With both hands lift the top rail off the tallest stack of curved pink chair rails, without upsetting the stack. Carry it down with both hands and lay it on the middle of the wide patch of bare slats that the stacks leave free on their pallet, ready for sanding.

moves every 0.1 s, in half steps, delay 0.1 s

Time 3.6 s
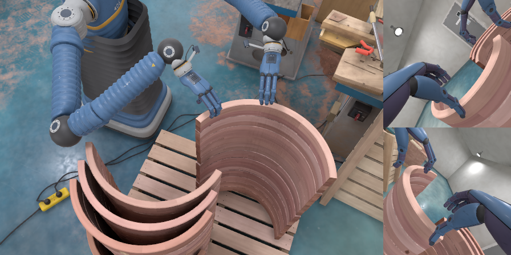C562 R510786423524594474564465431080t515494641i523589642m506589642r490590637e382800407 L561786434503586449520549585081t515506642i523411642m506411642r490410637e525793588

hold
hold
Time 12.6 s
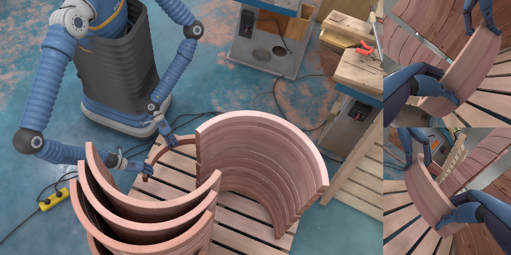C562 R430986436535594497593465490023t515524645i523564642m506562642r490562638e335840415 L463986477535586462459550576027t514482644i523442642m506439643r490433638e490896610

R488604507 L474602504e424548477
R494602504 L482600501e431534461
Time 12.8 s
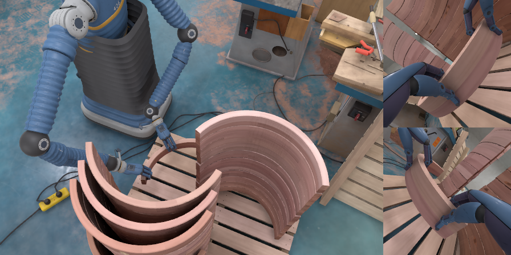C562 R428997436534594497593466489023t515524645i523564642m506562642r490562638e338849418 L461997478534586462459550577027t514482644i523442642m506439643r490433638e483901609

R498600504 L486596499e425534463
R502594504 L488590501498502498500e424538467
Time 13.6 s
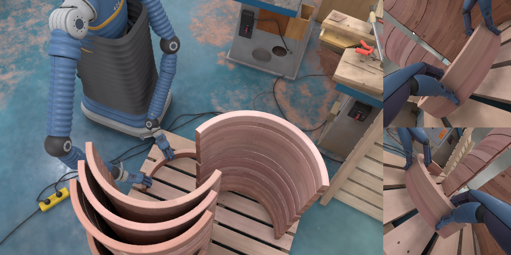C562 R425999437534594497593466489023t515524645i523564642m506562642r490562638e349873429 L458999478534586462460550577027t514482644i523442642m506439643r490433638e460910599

R510522501 L494518498
R512518503 L498512498
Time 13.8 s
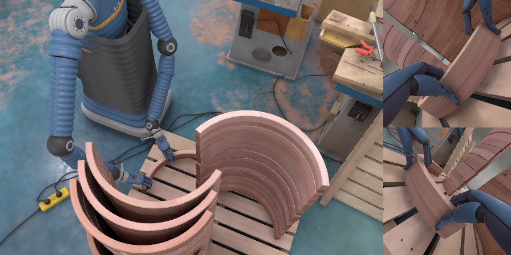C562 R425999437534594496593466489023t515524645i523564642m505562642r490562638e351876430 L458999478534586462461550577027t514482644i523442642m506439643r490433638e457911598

R512512503 L498510498
R510510503 L496508498e466504474
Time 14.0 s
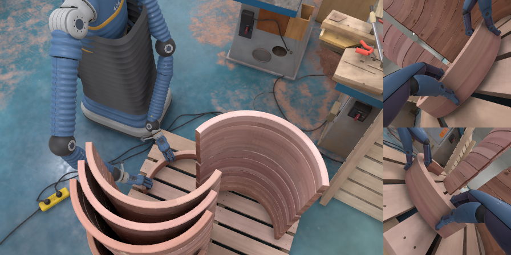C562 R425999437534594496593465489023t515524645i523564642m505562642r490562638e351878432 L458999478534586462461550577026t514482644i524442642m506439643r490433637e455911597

R510506503 L496504498e472500474
Le479500481
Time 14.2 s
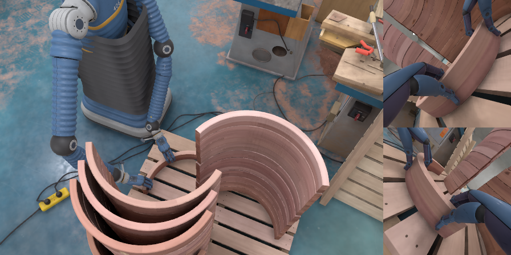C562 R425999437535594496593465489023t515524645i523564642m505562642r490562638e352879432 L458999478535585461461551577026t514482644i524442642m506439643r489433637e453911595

hold
hold
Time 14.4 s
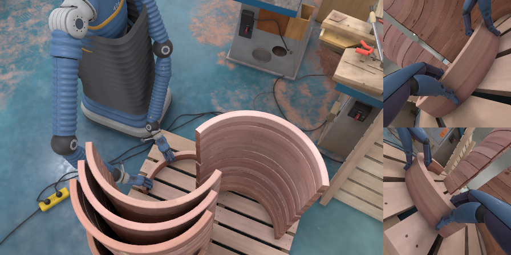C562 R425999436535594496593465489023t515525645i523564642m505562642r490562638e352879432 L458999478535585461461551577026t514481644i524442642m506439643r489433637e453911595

R510502503t502516499i499491497m500494498r500497499 L498502496502498500500t504482501i498507498m500505498r500502499
Rt500501500i500499500m500499500r500499500 L498504496t500498500i500501500m500501500r500501500
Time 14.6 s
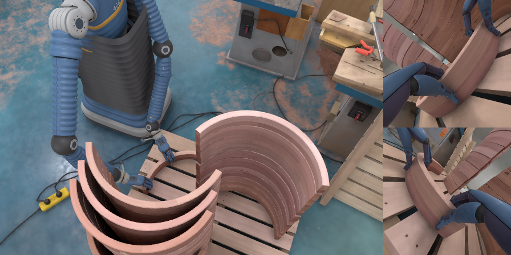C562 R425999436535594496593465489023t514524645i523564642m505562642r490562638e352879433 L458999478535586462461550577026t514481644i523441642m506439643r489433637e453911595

Rt500499500i500501500m500501500r500501500 Lt500501500i500499500m500499500r500499500
Lt501501500
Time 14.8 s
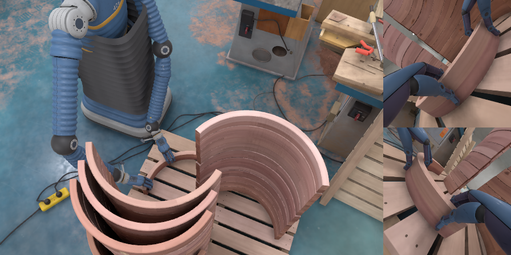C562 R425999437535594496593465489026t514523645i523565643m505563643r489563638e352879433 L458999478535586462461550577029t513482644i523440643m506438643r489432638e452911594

Rt501500500i500500499m500501499r500501500 Lt502501500i500499499m500499499r500499500
Rt501500500i500501500r500501500 Lt501501500m500499500r500499500
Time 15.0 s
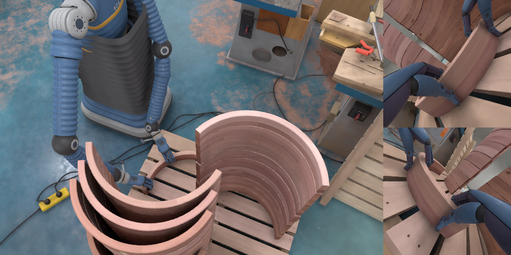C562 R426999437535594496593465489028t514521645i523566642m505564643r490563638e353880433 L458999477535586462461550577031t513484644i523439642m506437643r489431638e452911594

Rt501497500i500504500m500505500r500504500 Lt501504500i500496500m500496500r500496500
Rt501490500i500508500m500507500r500508500 Lt501509499i500488500m500490499r500493500
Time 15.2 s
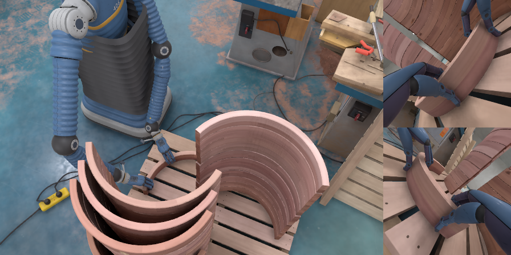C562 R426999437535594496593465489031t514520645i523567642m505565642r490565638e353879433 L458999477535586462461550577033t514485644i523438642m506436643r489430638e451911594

Rt501485499i500510500m501510500r500511500 Lt501512499i500483500m500489499r500490500
Rt500484498i500510500m501510500r500511500 L502494502t501511499m500489500r500489500
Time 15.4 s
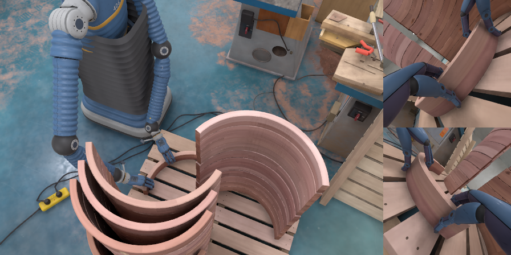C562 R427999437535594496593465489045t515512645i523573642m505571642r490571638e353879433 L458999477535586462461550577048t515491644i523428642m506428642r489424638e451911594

R500486500t500488498i500510500m501511500r500511500 L500486502t500511498i500490500m500490500r500489500
R500476500t500491498i500510500m500511500r500511499 L500476502t500510498i500492500m500490500r500489500e517504517
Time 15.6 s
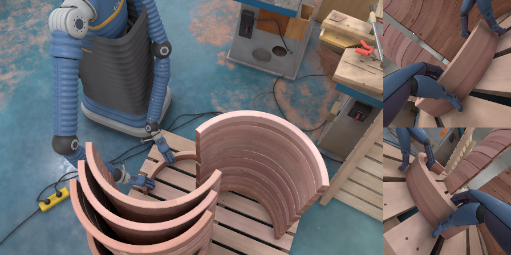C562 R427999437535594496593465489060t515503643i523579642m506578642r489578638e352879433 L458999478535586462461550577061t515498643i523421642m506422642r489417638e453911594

R500462500t500491499i500511500m500511500r500511500 L500464502t500511498i500490500m500489500r500489500e526508530
R500450500t500490499i500511500m500511500r500511500 L500452502t500511501i500490500m500489500r500489500e531510542
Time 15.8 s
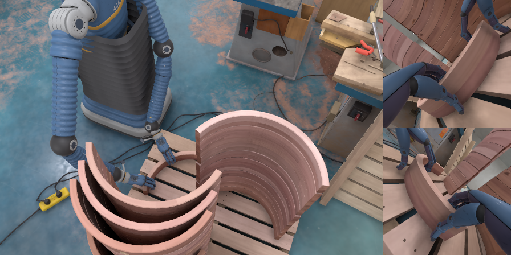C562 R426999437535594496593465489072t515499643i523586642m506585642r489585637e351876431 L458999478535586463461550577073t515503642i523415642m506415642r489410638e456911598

R500436500t500490501i500511500m500511500r500511500 L500438500t500514499i500489500m500489500r500489500e532510552
R500426500t500490500i500511500m500511500r500511500 L498428502500500500500t500511499i500489500m500489499r500489500e526516562
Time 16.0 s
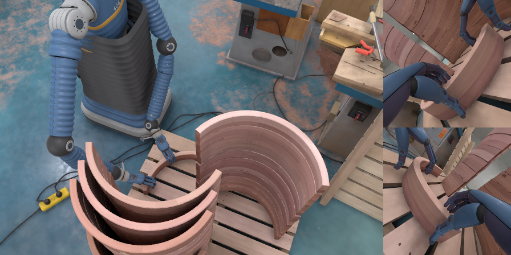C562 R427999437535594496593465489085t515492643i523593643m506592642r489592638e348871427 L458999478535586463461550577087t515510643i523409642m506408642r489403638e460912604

R500414500i500511500m500511500r500511500 L498414502t500512497i500489500m500489500r500489500e515522573
R500406500t500487497i500511500m500511500r500511500 L502406502t500510498i499489500m500489500r500489500e505524576
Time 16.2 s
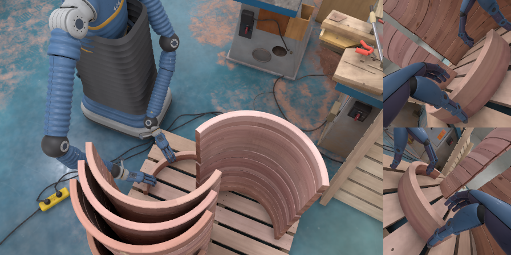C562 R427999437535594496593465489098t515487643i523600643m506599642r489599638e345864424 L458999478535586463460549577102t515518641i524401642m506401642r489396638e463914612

R498406500t500488497i500511500m500511500r500511500 L504406500t500509497i499489500m500489500e510512557
R500414502t500489496m500509499r500509500 L500416502t500506498i500491500m500492500e522500534
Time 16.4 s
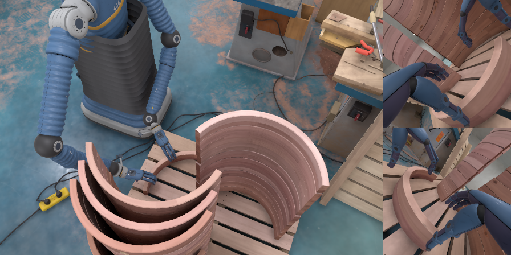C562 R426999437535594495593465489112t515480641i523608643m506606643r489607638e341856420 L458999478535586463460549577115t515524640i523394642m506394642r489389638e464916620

R502428500 L500426500i500495500m500495500e525494520
R500442500t500497499m500502500 L500440500e521494513
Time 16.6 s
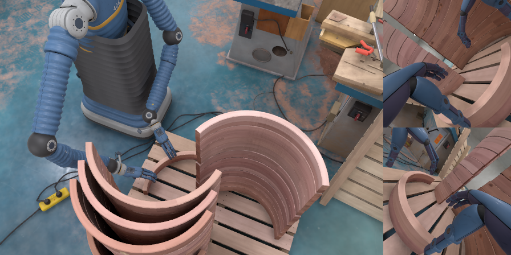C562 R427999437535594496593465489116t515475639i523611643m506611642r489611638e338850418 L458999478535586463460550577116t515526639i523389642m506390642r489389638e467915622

R498456502 L500456502e515496507
R500468502 L498468502e508496501
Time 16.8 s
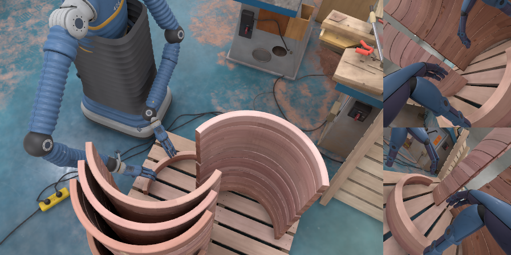C562 R427997437535594496593465489116t515473639i523611643m506611642r489612638e336846417 L458996478535586463460550577116t515527639i523389642m506389642r489389638e469915624

R500482502 L498484502
R500490500
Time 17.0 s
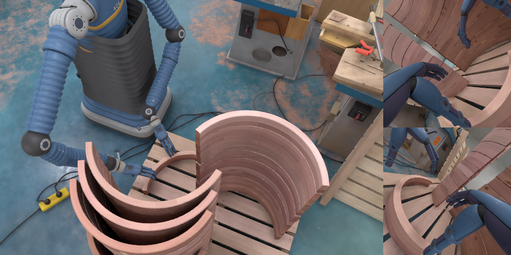C562 R427995437535594496593465489116t515473639i523611643m506611642r489612638e336845417 L458994478535586463460550577116t515527639i523389642m506389642r489389638e470914624

hold
L500496500
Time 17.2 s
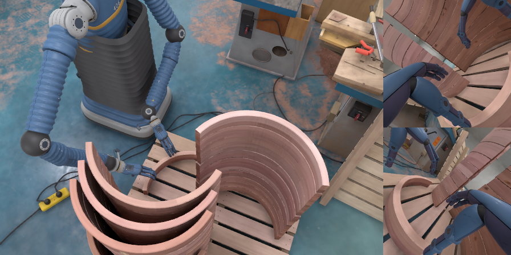C562 R427995437535594496593465489116t515473639i523611643m506611642r489612638e336845417 L458995478535586463460550577116t515527639i523389642m506389642r489389638e470914624

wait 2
L500496500
R500496500 L500496498
hold
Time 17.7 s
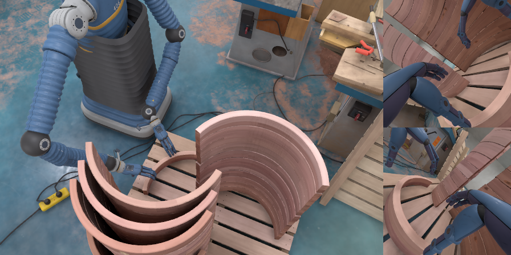C562 R427995437535594496593465489116t515473639i523611643m506611642r489612638e336845417 L458994478535586463460550577116t515527639i523389642m506389642r489389638e470914624

L500496500
hold
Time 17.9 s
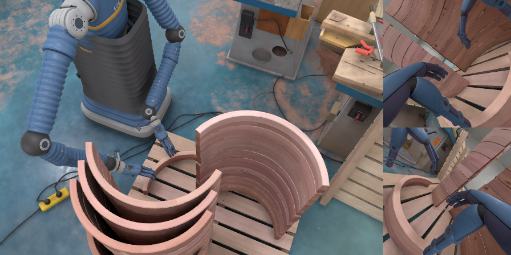C562 R427995437535594496593465489116t515473639i523611643m506611642r489612638e336845417 L458994477535586463460550577116t515527639i523389642m506389642r489389638e470914624

hold
hold
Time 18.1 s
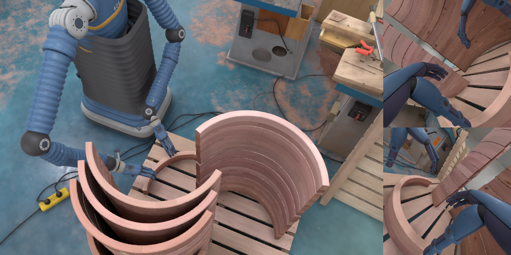C562 R427995437535594496593465489116t515473639i523611643m506611642r489612638e336845417 L458994477535586463460550577116t515527639i523389642m506389642r489389638e470914624

hold
hold
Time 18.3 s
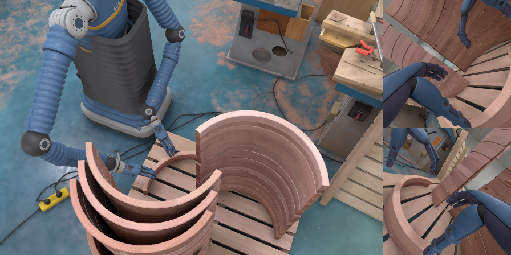C562 R427995437535594496593465489116t515473639i523611643m506611642r489612638e336845417 L458994477535586463460550577116t515527639i523389642m506389642r489389638e470914624

hold
hold
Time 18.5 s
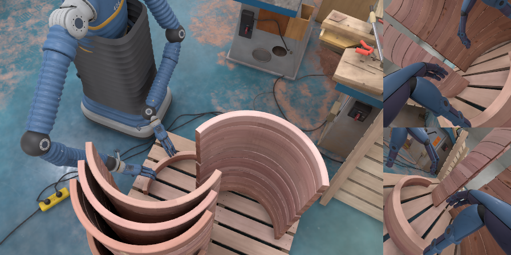C562 R427995437535594496593465489116t515473639i523611643m506611642r489612638e336845417 L458994477535586463460550577116t515527639i523389642m506389642r489389638e470914624

done
